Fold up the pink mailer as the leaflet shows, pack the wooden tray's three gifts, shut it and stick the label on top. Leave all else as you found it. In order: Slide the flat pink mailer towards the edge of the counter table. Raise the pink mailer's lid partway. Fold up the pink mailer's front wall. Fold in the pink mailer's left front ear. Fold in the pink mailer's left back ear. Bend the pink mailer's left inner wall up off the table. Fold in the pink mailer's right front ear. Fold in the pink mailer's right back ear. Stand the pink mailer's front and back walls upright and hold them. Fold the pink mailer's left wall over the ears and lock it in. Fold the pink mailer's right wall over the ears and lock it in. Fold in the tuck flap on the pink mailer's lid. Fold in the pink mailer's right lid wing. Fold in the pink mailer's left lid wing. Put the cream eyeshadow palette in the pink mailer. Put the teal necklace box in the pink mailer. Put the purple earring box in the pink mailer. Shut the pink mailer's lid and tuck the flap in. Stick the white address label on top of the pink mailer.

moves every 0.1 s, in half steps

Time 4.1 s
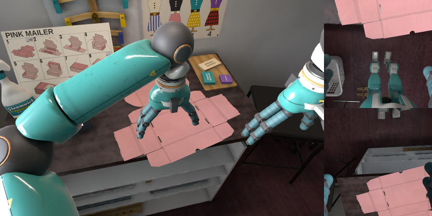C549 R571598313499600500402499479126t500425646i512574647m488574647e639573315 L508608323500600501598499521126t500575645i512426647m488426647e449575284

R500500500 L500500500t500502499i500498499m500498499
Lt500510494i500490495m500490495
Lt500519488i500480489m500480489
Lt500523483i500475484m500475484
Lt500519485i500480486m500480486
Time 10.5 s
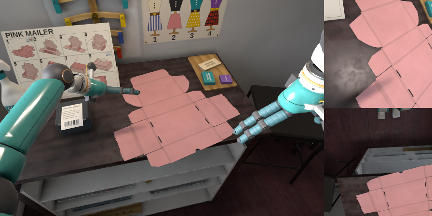C549 R571599313499600500402499479126t500398626i512601629m488601629e639573315 L461632373541577548591462483126t500602626i512398629m488398629e430594271

L505480485468468470500e506480505
L505484485470470473500e505484504
L505482485473474477500e505484502
L503482488477478479500e505486502
L505484489478480481500e505488504
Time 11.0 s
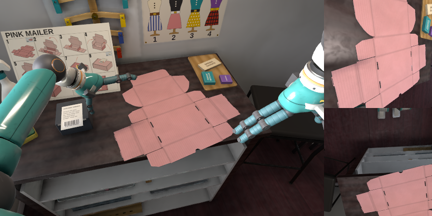C549 R571598313499600500402499479126t500398626i512601629m488601629e639573314 L462626369549578539578440520126t500602626i512398629m488398629e431589272

L504486491481482485500e503490503
L501486492484486486500e502490501
L501486492487490490500
L502492495490492493500
L501494498494494495500
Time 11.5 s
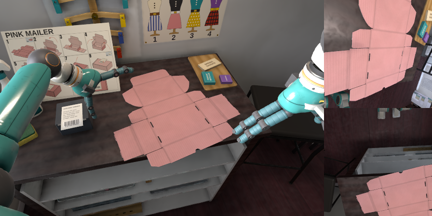C549 R571598313499600500402499479126t500398626i512601629m488601629e639573315 L463623367554577535567436539126t500602626i512398629m488398629e432587272

L501498498497496497500
hold
hold
hold
R486526522504506500500t500501500i500501500m500501500e499494497 L504502506501498498500t500492507i500509505m500509505
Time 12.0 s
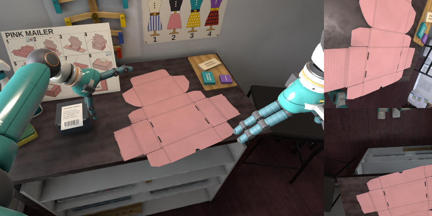C549 R571598313499600500402499479126t500398626i512601629m488601629e639573315 L463623366554577535565436541126t500602626i512398629m488398629e431587272

R471550544509512500500i500501500m500501500e497488497 L509506513502496496500t500488510i500513508m500513508
R466558551511516500500i500499500m500499500e492486499 L513508515502496496500t500488510i500513508m500513508
R466558551511516500500e486490502 L513510515502496496500t500488509i500512508m500512508
R468556551513514501500i500499500m500499500e481502509 L511504514503494497500t500488508i500512508m500512508
R468556551513514501500e476514515 L511504514503494497500t500489508i500512508m500512508
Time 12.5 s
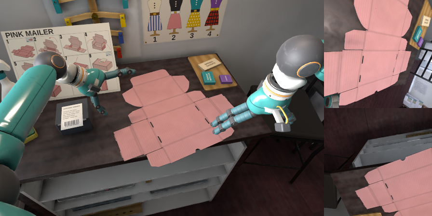C549 R562613326500600510400501492126t500399626i512599631m488599631e635571315 L466624370555574539561433542126t500586638i512415640m488415640e433588274

R467560549511514500500 L512510512502496496500t500489507i500512507m500512507
R466558551513514499500 L511506514502496496500t500490504i500512504m500512504
R466556551513516499500 L511504514503494497500t500489502i500512502m500512502
R467556549513516501500 L511506514503494497500i500511501m500511501
R467556549513514501500 L512506512502496496500i500512500m500512500
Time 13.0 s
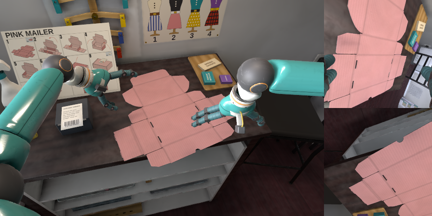C549 R553629341503598520400501508126t500399626i512600630m488600630e626578321 L470626374555571543557430543120t500570645i512433647m488433647e433590275

R469556550511514500500 L511508514502496496500t500498500i500512500m500512500
R466558551513514501500 L511508514503494497500t500493500i500512500m500512500
R465558552513514499500 L511506514503494497500t500490500i500512500m500512500
R466556551513514499500 L512506512502496496500t500489500i500512500m500512500
R466558551513514501500 L511506514502496496500t500490500i500512500m500512500
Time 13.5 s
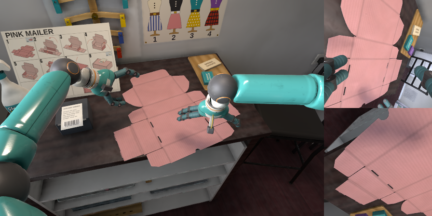C549 R544645355507595530402500521126t500399626i512600630m488600630e614587325 L473628378556569547552427544092t500560645i512451647m488451647e434592276

R468558551511514500500 L511506514503494497500t500491500i500512500m500512500
R470552546511514500500 L511506514503494497500t500491500i500512500m500512500
R481534527 Lt500491500i500505500m500505500
R494510508504502502500 Lt500490500i500505500m500505500
Lt500490500i500504500m500504500
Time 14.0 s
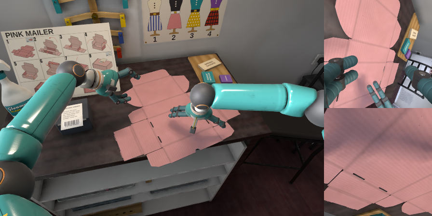C549 R538656365509593536405498531126t500399626i512600630m488600630e605594326 L475629381555567550549426545066t500547645i512463647m488463647e435593277

Lt500490500
R500500500 Lt500499500i500502500m500501500
Lt500492499i500508499m500508499
R498502499 Lt500496500i500501500m500501500
R494522499 Lt500495500
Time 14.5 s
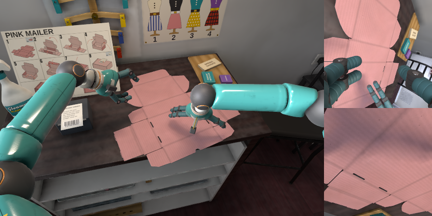C549 R538656365509593536405497531126t500399626i512600630m488600630e605594326 L475629381555567550550426545049t500536645i512470646m488470646e435593277

R489544500500502500500
R487550499 Lt500499500i500498500m500498500
R488542497500502500500
R494532499
R498526499
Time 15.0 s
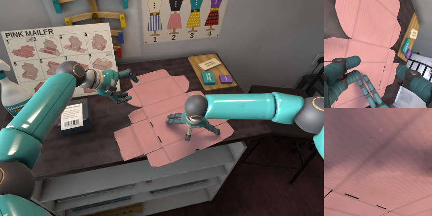C549 R535667364510593536405498532126t500399626i512600630m488600630e601601326 L475629381555567550550426545050t500535645i512467647m488467647e435593277

R500522500
R500520500
R501516498
hold
Rt500500501
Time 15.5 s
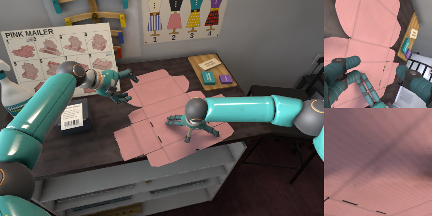C549 R535670365509593537405496532126t500399626i512601630m488600630e601602325 L475629380555567550550426545050t500535645i512467647m488467647e435593277

Ri500501499 L501500503
R500514496
R496516474500508496500 L497504501
R491518448498518495500t500501501 L493510501
R485518432497520497500 L491514500
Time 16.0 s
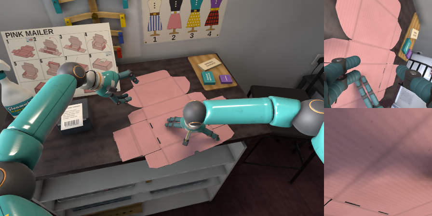C549 R534670360512593536408496539126t500398625i512602628m488600630e600603325 L475631380555567550550426545050t500535645i512467647m488467647e435594277

R487516428499520497500t500502502e475506497 L494514499
R489516427497522497500t500503502e473504497 L494512499
R491516428497520497500i500499501 L494512499
R498514427497516497500i500498502 L493514501
R505510432498510495500t500502502i500496503 L494512499
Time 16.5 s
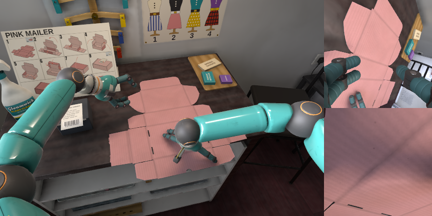C549 R531671342517593533417495556126t500400627i512605626m488600630e595604325 L473635380555567550550426545050t500535645i512467647m488467647e434597277

R506508457498506495500 L496506500
Ri500493505
Rt500501501
Ri500493505
Ri500493505 L500502500
R505510498500498500500t500501500i500493505 L500506500
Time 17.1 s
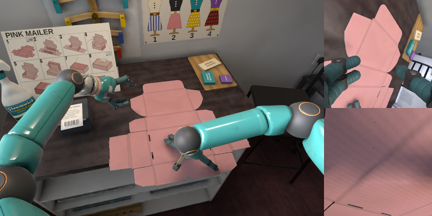C549 R531670337518593533419495558126t500400627i512604627m488600630e594604325 L472636380555567550550426545050t500535645i512467647m488467647e434597277

R504508502504496506500i500492505 L501510503
R503508503507496510500t500501501i500492505 L501512503500502500500
R505506504508496512500 L501512503
R504504506508496512500 L500514504
R503502508508496512500i500498501 L500516504499502502500
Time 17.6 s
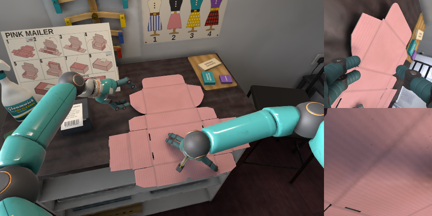C549 R531671338507592540419482555126t500398626i512597632m488600630e600605325 L472639381556567549550426544050t500535645i512467647m488467647e435599278

R501502507506496511500 L499522502
R499502506505496509500i500501499 L501530503e504508502
R500500504504498506500t500502502i500503499 L504542502
Ri500504498 L507552503500502500500
Rt500502502i500504498 L516548509504504502500
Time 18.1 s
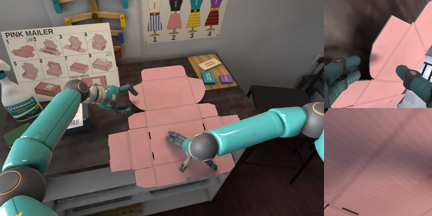C549 R531671339500590543419474553126t500399627i512599631m488600630e604605326 L473648381556567548551426544050t500535645i512467647m488467647e437603279

Ri500502498 L525532518507508503500
L533516524509514504500
Ri500501499 L540510527510516507500
Rt500501500 L541504530512516508500
R500500500499500497500 L536502527512514508500
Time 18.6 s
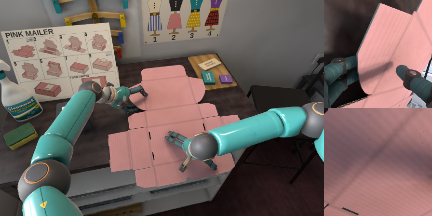C549 R531671339500590543419474553126t500400627i512601630m488600630e604605326 L482653388559566547559425530050t500535645i512467647m488467647e446608286

R502484501494500489500 L525504518508510506500
R501468503489498480500 L513502510505506502500
R498466504492492479500t500499500 L505498504504504502500
R499476508502486481500t500499499 L500498500502504501500
R496488514510478487500 L501498498502502501500
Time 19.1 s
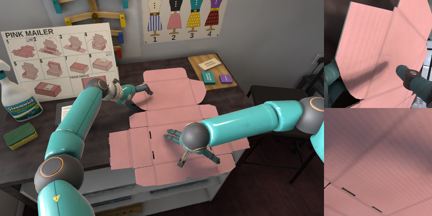C549 R532664340512591540413490549126t500399627i512601629m488600630e598600325 L486653391560565547564426522050t500535645i512467647m488467647e450609289

R495496520515472491500e496482498 L501500498502502501500
R495500520517470492500 L501500498
R494500519519470493500 L501498498502502501500
R494502519516470494500
R495500520516470494500 L500500500502502501500
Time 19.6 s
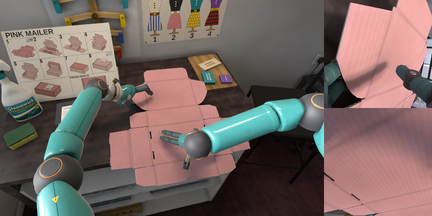C549 R530663346505583556403491521126t500399626i512601629m488600630e599597325 L486652390560565547564426520050t500535645i512467647m488467647e450609288

R495498520519470493500 L501498498
R495500520519470493500 L501500498502502501500
R494502519516472494500 L499500497501504503500
R494508517515476496500
R498516514512480499500 L500498500502502501500
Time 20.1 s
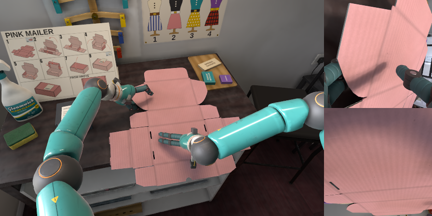C549 R528663351493572569400496493126t500399626i512601629m488600630e601596325 L486652390560565546566427517050t500535645i512467647m488467647e450609288

R498524510510486502500 L501498498502502501500
R499528508508490501500 L501498498502502501500
R499528506508490501500e502514501 L500498500502502501500
R501522503
hold
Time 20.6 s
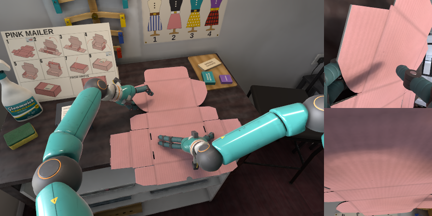C549 R527667354484566573401495484126t500398626i512602629m488600630e603598326 L486652389561565546567427515052t500535645i512466646m488466647e449609288

Rt500501501i500499501
Lm500502500
Ri500498501 L502496501502502501500i500502500m500503500
Rt500501502 L512490499508512506500
L524486496516524509500
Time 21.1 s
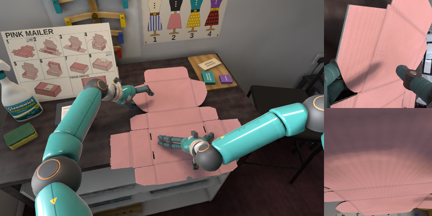C549 R527668354484567573402495484126t500398625i512601629m488600630e603598326 L487651389561565546568428511052t500535645i512466646m488465647e449609288

Rt500502502i500499501 L527482493519530511500m500505499
Rt500503503 L525484489519530511500i500503500
R503516499t500504503 L519484487519530511500m500506499e495490498
L512486483519528511500i500504500m500506499e491490496
Rt500504503 L508486482519528511500m500507499e488494492
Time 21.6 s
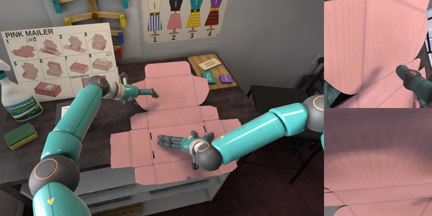C549 R527667354485567573401495484126t500397625i512601629m488600630e603598326 L491648386566564541574436479052t500535645i512465647m488465647e448608288

Rt500504503i500499501 L508486482521530512500
Rt500505504 L506490481519530511500i500505500
L506484481519530511500m500506499
L509484480520530514500i500507500
L509486480520530514500
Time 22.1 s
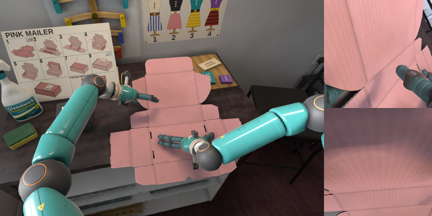C549 R527667354485566573401495484126t500398625i512602629m488600630e603598326 L491644380568564536572452450052t500535645i512464647m488467647e445608285

Rt500506504 L509486475519530511500
Ri500498501 L509484471520532509500i500508499
Rt500506505 L509480467522532510500i500509499
Rt500506505 L508482464523530508500i500509499
Ri500498501 L507486461521530507500m500503500
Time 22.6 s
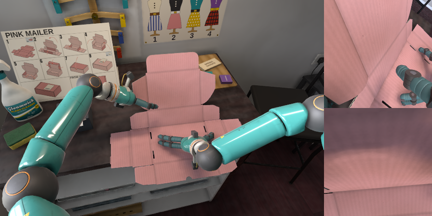C549 R527667354485567573401494484126t500398625i512601630m488600630e603598326 L492640372571564531559471424050t500535645i512466647m488469646e439607281

Ri500499501 L506492459520532509500i500508499m500502500
Rt500507506 L506494459520532509500m500501500
L506498457521530507500e478498477
L505500456523528508500i500504499m500499500
L500504456522528510500
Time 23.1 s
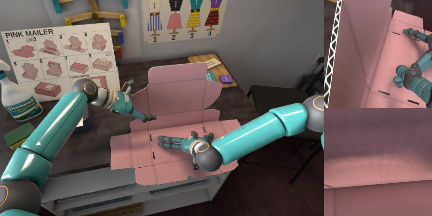C549 R527668354485567573402495483126t500399627i512602629m488600630e603598326 L492639360573564524537493408047t500535645i512471647m488470646e432607274

L501512454524526511500i500502499m500499500
Ri500497502 L502518452526522512500i500501500m500499500
L503526451526516512500i500501500m500498500
Rt500505504 L505534450529510513500i500501500
Ri500497502 L506540452531506514500i500500499
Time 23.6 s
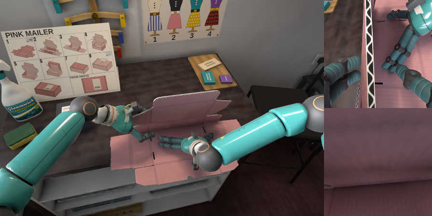C549 R527668354484567573402495483126t500399627i512602629m488600630e603598326 L493644347570566528520520404049t500535645i512469646m488467646e423610262

L505540456529506513500i500499500
Rt500505503 L504534467522504510500e480498462
L503520484513502506500
L500494511495500498500
L496470533476496489500
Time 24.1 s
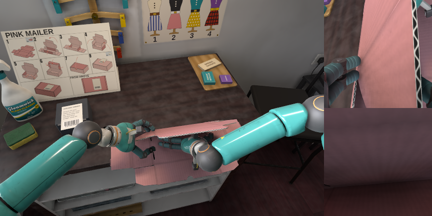C549 R527668354484567573402495483126t500400627i512601629m488600630e603598326 L494650341566566537515536408051t500535645i512468646m488466646e419610255

L494460548467494485500i500499500m500502500
L494464552467492485500
Rt500504504 L496470553469490486500
L496474553469488486500m500501500
L497482551473484488500
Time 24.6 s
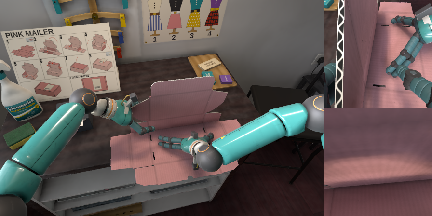C549 R527668354484567573402495483126t500399627i512601629m488600630e603598326 L493640354573565522526504404051t500535645i512466647m488467646e429609270

Rt500504503 L497490545477478492500
L498494543479474493500
L494496541479472493500
L476502538479472493500
L455506532479472493500
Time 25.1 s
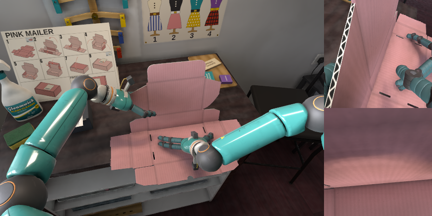C549 R527668354484567573402495483126t500400627i512601629m488600630e603598326 L490638366573564526547481414051t500535645i512467646m488467647e435607277

L438508525481476494500e503490503
L426508517485480495500
L414508505490486498500
L414506496
Rt500503502 L444502497498498499500
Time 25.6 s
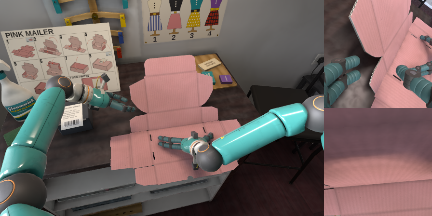C549 R527668354484567573402495483126t500399627i512601629m488600630e603599326 L470640369571564530559469425051t500535645i512467646m488467647e435606277

hold
hold
Rt500503503 L502502501
R504508502t500506505i500494504m500495503 L500502496504500502500
R504490502t500512511i500486509m500487509 L497500472512508508500
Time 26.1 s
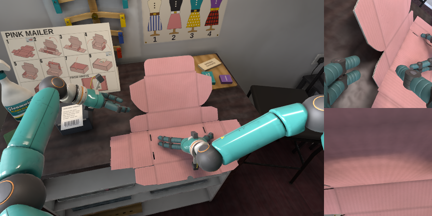C549 R527668354484567573402495483126t500399627i512601630m488599631e603598326 L467640368571564530559469425051t500535645i512467646m488467647e434606276

R504472502497500497500m500487508 L496498446520516514500
R501464503491500496500t500512509i500488508m500488507 L496496430526518516500e439490422
R500468500482500496500t500514509i500490506m500491505 L498496427527518514500e446488421
R502478501474500495500t500514508i500487508m500488507 L498498427525520513500e455490425
R504488502468500492500t500511507i500488508m500490507 L499500429525520513500e462488428
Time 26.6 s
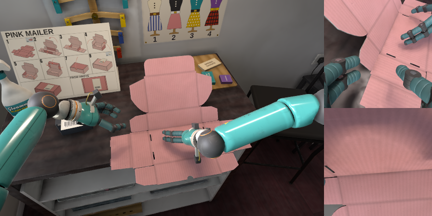C549 R528661354486576563402496483126t500419642i512583641m488583641e606591325 L466639350567566534548496413051t500535645i512467646m488467647e420604257

R504490502467500491500t500509504i500489506m500491506 L499500429526520516500
R502488501467500491500t500507502i500488503m500490503 L502498433526520516500
R502490501466500493500t500507501i500486501m500488502 L514508434525520513500
R502490501466500493500t500504500i500488500m500488501 L530516439525520513500
R504490502467500491500t500504500i500490500m500489500 L546524446526518516500
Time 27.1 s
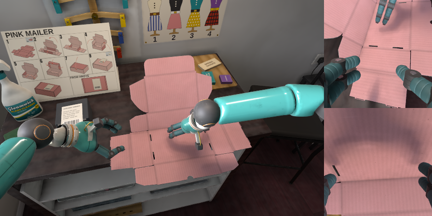C549 R529658353492593536401498483117t500431646i512563647m488566647e606588325 L470641332563567539530525408050t500535645i512467646m488467647e413600238

R502492501467500491500t500509499i500489499m500490499 L560530450524518515500
R504492502466500493500t500509499i500489499m500490499 L567532449525520513500
R502494501468500494500t500509500i500489500m500489500 L569534450527520514500
R501500503472500494500t500508500i500488500m500488500 L568534452526518516500
R501510507478500495500t500508500i500494500m500488500 L568534452524518515500
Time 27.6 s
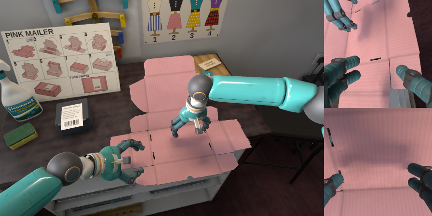C549 R529656353498600506401499483090t500442646i512548647m488550647e601591325 L488649318560566545508550414050t500535645i512467646m488467647e411599231

R501526513486500496500t500508500i500495500m500495500 L569534450524520515500
R497536516t500509500i500495500m500495500e480518500 L563530454525518513500
R499526513t500509500i500496500m500497500 L539518472516510507500
Rt500506500i500499500m500499500 L513506491505504502500
Rt500508499i500492499m500491499
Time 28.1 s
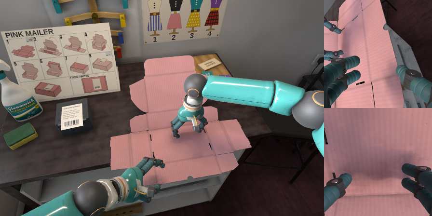C549 R529662356500600500401500483071t500454646i512541646m488542647e597594325 L501655309560564548493564424050t500535645i512467646m488467647e411603232

Rt500500499i500499500m500499500
Rt500501500i500499500m500499500
Rt500501500
R500506500i500502500 L502514501
R498516499 L505538502e503524512
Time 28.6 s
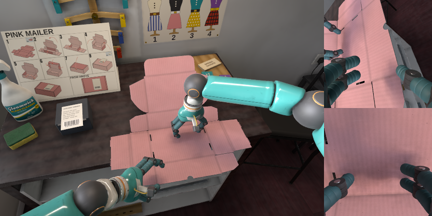C549 R529662356500600500401500483065t500457645i512540646m488540646e597595325 L500656309560564548493564423050t500535645i512467646m488467647e412604232

R499524497 L511554505
R500524500 L513556506498502499500
R500518500 L519542517
L526522534
Ri500501501m500502501 L530498540
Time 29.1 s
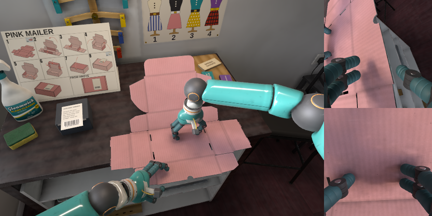C549 R529665355499600500401499483064t500458645i512539646m488539646e597597325 L504668312560564547492563423050t500535645i512467646m488467647e414615239

Ri500502501m500503501 L528480535500498500500
L522460530496490500500
Rt500500501 L513442525490482498500
Ri500502502m500504502 L508434530485476495500t500497500
L505440542481474494500t500495500
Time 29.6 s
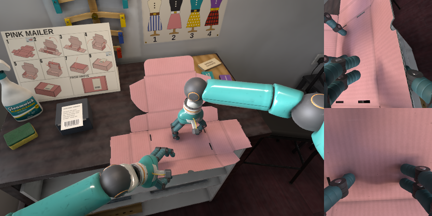C549 R529665356499600500401499483064t500458645i512540646m488539646e597597325 L510658321556567549503557418054t500538645i512467646m488467647e417616249

Ri500503502 L499452555481474494500
Rm500505501 L493464565481478494500t500494500
L490480570483482494500t500492499e521488545
L489498572486488496500t500491499e525494542
Rm500505501 L490510561490492498500t500490499
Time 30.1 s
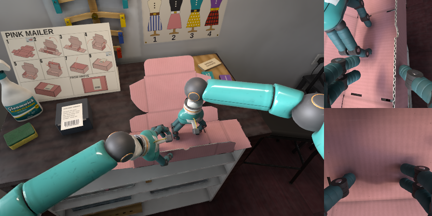C549 R529665356498600500401498483064t500459646i512540647m488539647e597597325 L508651337551573546520542412054t500538646i512467646m488467647e423613261

Rm500506501 L493514541t500490499
Ri500503501 L498504505502498501500t500491499
L504486462508502501500t500492499
Rm500506500 L502486433516508503500
Ri500503500 L493502422521516503500
